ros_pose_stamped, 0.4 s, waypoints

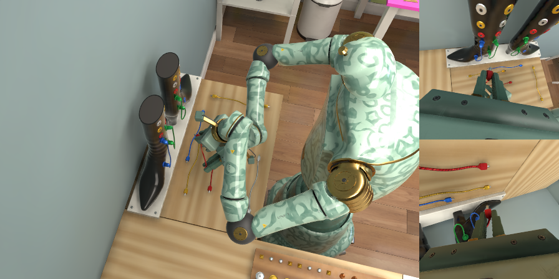R 475 123 124, 65 46 -60, -41 88 23, 12. L 501 112 315, 54 -20 -82, -35 -94 0, 14. Base. Camera 348 730 1459, 9 -47 -88, -97 -22 2
right_pose: {position: {x: 0.4747, y: 0.1228, z: 0.1243}, orientation: {x: -0.145, y: 0.882, z: 0.197, w: 0.402}}
right_gripper: {position: 0.0124}
left_pose: {position: {x: 0.5007, y: 0.1116, z: 0.3151}, orientation: {x: 0.939, y: -0.169, z: 0.296, w: 0.052}}
left_gripper: {position: 0.0141}
base: {forward: 0.0000, left: 0.0000, turn_left: 0.000}

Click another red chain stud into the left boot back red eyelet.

right_pose: {position: {x: 0.4951, y: 0.0895, z: 0.1630}, orientation: {x: 0.188, y: 0.893, z: 0.306, w: 0.272}}
right_gripper: {position: 0.0000}
left_pose: {position: {x: 0.5265, y: 0.1232, z: 0.3036}, orientation: {x: 0.939, y: -0.169, z: 0.297, w: 0.051}}
left_gripper: {position: 0.0002}
base: {forward: 0.0003, left: 0.0000, turn_left: -0.001}
